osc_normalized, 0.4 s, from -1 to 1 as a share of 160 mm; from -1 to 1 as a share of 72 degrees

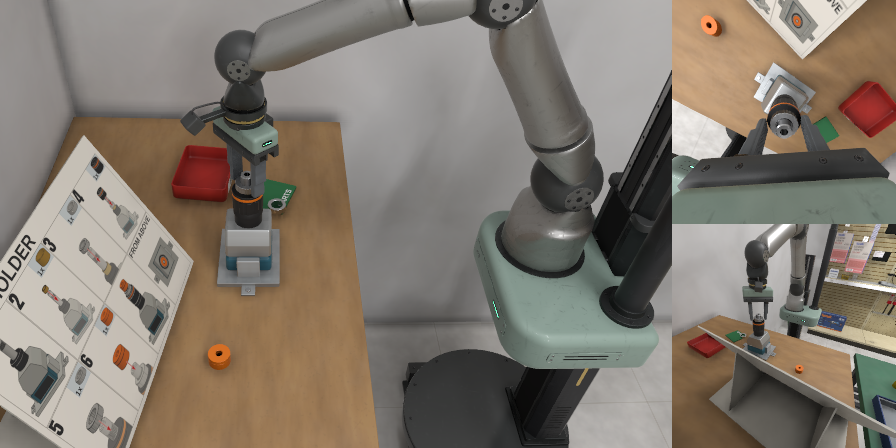R 578 -12 188, -1 0 -100, 63 -78 -1, 48. Camera 528 818 868, -9 -73 -68, -100 6 7

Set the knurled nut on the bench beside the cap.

[0.000, 0.000, 0.000, 0.000, 0.000, -0.002, 0.85]
